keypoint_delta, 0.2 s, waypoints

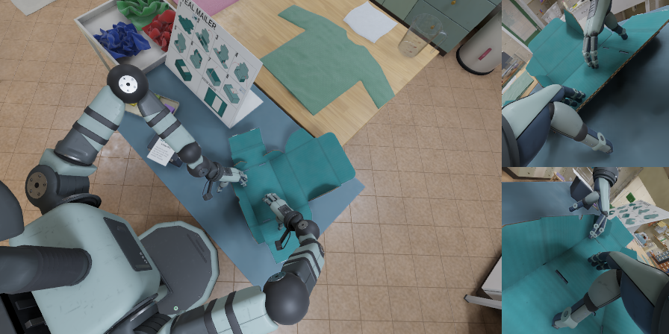R 132 942 159, -12 99 2, -48 -7 88, 81, tips 16 -20 99, 18 97 100, 3 99 101, -10 99 97. L -15 930 249, 2 98 -21, -95 -5 -30, 81, tips 13 10 103, 18 -89 104, 4 -90 105, -11 -90 102. Base. Camera 1814, 5 94 33, 100 -6 0

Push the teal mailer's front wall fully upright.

R502503497497501505498497504t494500500i500501500m500500500r500500500 L498502500500499499500500499t500500500i500500500m500500500r500499500 B500500500
